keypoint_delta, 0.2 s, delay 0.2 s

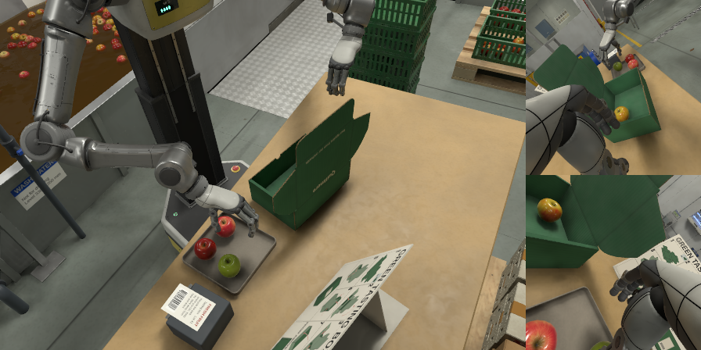R -160 892 609, 6 97 -22, 99 -9 -13, 78, tips 11 4 134, 25 98 135, 6 98 136, -11 99 132. L 154 785 1037, -3 100 -6, 44 7 89, 43, tips 14 -21 134, 25 -81 136, 6 -80 135, -12 -81 131. Base. Camera 1812, -7 75 66, 100 10 0

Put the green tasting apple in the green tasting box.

R482503441487499514489501481t500500500i500500500m500500500r500500500 L500500500502500504498499496t500500500i500500500m500500500r500500500 B500500500
